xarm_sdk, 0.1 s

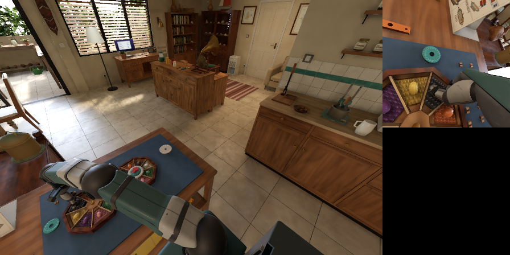R 657 291 906, -30 -36 -88, 65 60 -46, 0, tips 52 47 116, 20 45 119, 5 40 64. Base. Camera 2 113 1650, 57 -55 -61, -70 -72 0
arm.set_servo_cartesian([656.7, 290.8, 905.7, -152.4, 3.2, 134.2])
arm.set_gripper_position(0)
arm.move_thumb(51.8, 46.8, 116.1)
arm.move_index(19.8, 44.6, 119.0)
arm.move_middle(5.5, 39.9, 63.6)
base.move(0.0, 0.0, 0.0)

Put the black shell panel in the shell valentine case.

arm.set_servo_cartesian([655.1, 289.0, 902.3, -152.5, 3.4, 134.2])
arm.move_thumb(48.7, 48.0, 116.7)
arm.move_index(20.5, 44.2, 118.7)
arm.move_middle(5.5, 40.0, 63.6)
base.move(0.2, 0.0, 0.0)
